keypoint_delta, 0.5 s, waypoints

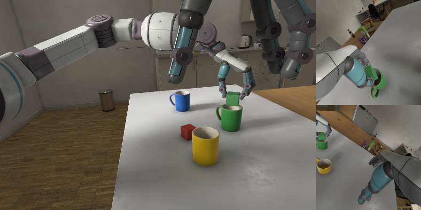R 92 43 243, 0 100 0, 100 0 9, 119, tips 21 -14 152, 30 130 154, 6 130 155. L 279 222 676, 0 100 -1, -89 1 45, 39, tips 21 -26 153, 30 -85 155, 6 -86 154. Camera 373, -2 35 94, 100 7 0

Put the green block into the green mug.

R500500500t500500500 L499530500513501494487501507t502477495i500516496m501506498
